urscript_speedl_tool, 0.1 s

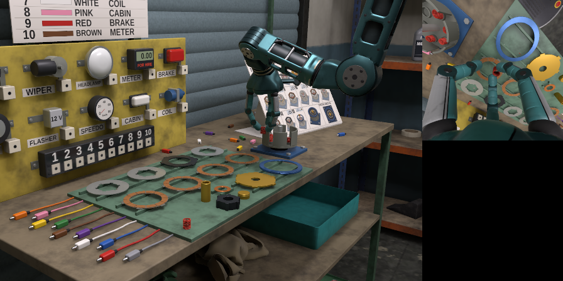R 151 291 1254, 4 100 7, -46 8 -88, 26, tips 0 -31 152, 15 9 155, -14 8 155. Base. Camera 414, 0 26 97, 100 -1 0

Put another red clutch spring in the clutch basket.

speedl(in_tool([-0.009, -0.198, 0.020, -0.02, 0.06, 0.68]), a=5)
rq_move(235)
set_thumb([0.000, 0.000, 0.000])
set_index([0.000, 0.000, 0.000])
set_middle([0.000, 0.000, 0.000])
set_base([0.000, 0.000, 0.00])
